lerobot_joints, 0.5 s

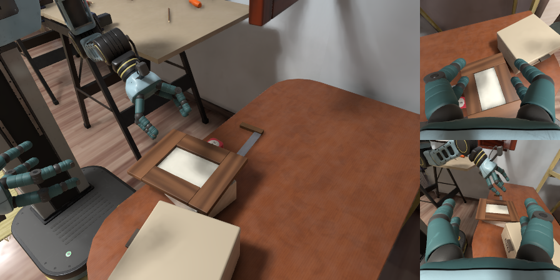R joints 11 25 -12 94 104 -85 4, 421 -74 329, -10 97 -20, 99 12 11, 112, tips 19 -66 131, 19 66 131, -19 66 131, -19 -66 131. L joints -20 12 -12 133 -5 -61 94, 458 190 274, 77 -5 -63, -18 -97 -15, 80, tips 19 48 131, 19 -48 131, -19 -48 131, -19 48 131. Torso joints 633. Camera 896 -156 697, -50 55 -67, 78 63 -6
{"right_j1.pos": 10.5, "right_j2.pos": 24.6, "right_j3.pos": -12.4, "right_j4.pos": 93.8, "right_j5.pos": 103.9, "right_j6.pos": -84.9, "right_j7.pos": 3.6, "right_grip.pos": 100, "right_thumb_x.pos": 18.6, "right_thumb_y.pos": -65.8, "right_thumb_z.pos": 131.2, "right_index_x.pos": 18.6, "right_index_y.pos": 65.7, "right_index_z.pos": 131.2, "right_middle_x.pos": -18.6, "right_middle_y.pos": 65.7, "right_middle_z.pos": 131.2, "right_ring_x.pos": -18.6, "right_ring_y.pos": -65.7, "right_ring_z.pos": 131.2, "left_j1.pos": -19.7, "left_j2.pos": 12.1, "left_j3.pos": -11.6, "left_j4.pos": 132.8, "left_j5.pos": -4.7, "left_j6.pos": -61.4, "left_j7.pos": 94.0, "left_grip.pos": 71, "left_thumb_x.pos": 18.6, "left_thumb_y.pos": 48.1, "left_thumb_z.pos": 131.1, "left_index_x.pos": 18.6, "left_index_y.pos": -48.0, "left_index_z.pos": 131.1, "left_middle_x.pos": -18.6, "left_middle_y.pos": -48.4, "left_middle_z.pos": 131.3, "left_ring_x.pos": -18.6, "left_ring_y.pos": 48.4, "left_ring_z.pos": 131.4, "t1.pos": 632.6}

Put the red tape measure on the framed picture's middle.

{"right_j1.pos": 10.6, "right_j2.pos": 24.6, "right_j3.pos": -12.4, "right_j4.pos": 93.9, "right_j5.pos": 103.8, "right_j6.pos": -84.9, "right_j7.pos": 3.7, "right_grip.pos": 100, "right_thumb_x.pos": 18.6, "right_thumb_y.pos": -65.8, "right_thumb_z.pos": 131.2, "right_index_x.pos": 18.6, "right_index_y.pos": 65.7, "right_index_z.pos": 131.2, "right_middle_x.pos": -18.6, "right_middle_y.pos": 65.7, "right_middle_z.pos": 131.2, "right_ring_x.pos": -18.6, "right_ring_y.pos": -65.7, "right_ring_z.pos": 131.2, "left_j1.pos": -24.9, "left_j2.pos": 42.4, "left_j3.pos": -2.5, "left_j4.pos": 121.0, "left_j5.pos": 33.7, "left_j6.pos": -43.1, "left_j7.pos": 72.3, "left_grip.pos": 71, "left_thumb_x.pos": 18.6, "left_thumb_y.pos": 47.9, "left_thumb_z.pos": 131.1, "left_index_x.pos": 18.6, "left_index_y.pos": -47.7, "left_index_z.pos": 131.1, "left_middle_x.pos": -18.6, "left_middle_y.pos": -48.5, "left_middle_z.pos": 131.3, "left_ring_x.pos": -18.6, "left_ring_y.pos": 48.6, "left_ring_z.pos": 131.4, "t1.pos": 632.6}
